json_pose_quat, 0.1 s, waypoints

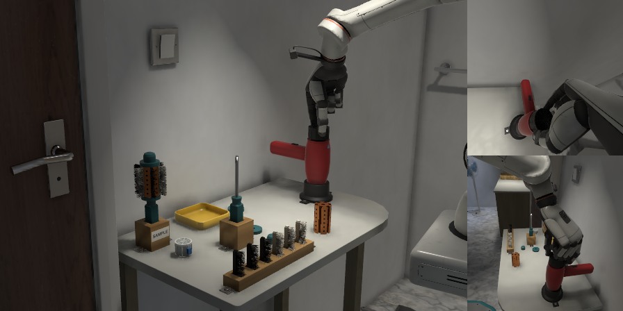R 546 -163 206, -11 10 -99, 60 -78 -14, 31, tips 22 30 177, 21 102 177, 9 64 89, -15 61 80, -31 59 72. Camera -81 1274 546, 52 -82 -26, -85 -53 0
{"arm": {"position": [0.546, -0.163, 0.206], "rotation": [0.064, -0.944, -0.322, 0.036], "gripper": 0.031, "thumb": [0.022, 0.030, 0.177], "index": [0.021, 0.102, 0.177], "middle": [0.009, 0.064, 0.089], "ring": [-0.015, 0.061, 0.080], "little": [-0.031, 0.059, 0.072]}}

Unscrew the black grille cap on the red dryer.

{"arm": {"position": [0.546, -0.162, 0.207], "rotation": [0.062, -0.870, -0.488, 0.039], "gripper": 0.016, "thumb": [0.025, 0.071, 0.164], "index": [0.027, 0.063, 0.166], "middle": [0.009, 0.062, 0.090], "little": [-0.030, 0.058, 0.074]}}
